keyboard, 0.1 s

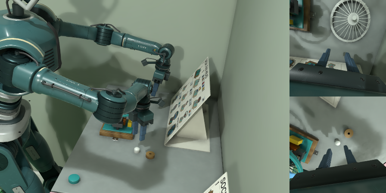R 38 797 1199, 0 100 0, 57 0 -82, 39. L 108 770 1536, -17 98 4, 21 0 98, 47. Base. Camera 882, 4 46 89, 100 -8 0

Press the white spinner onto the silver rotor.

R> f10
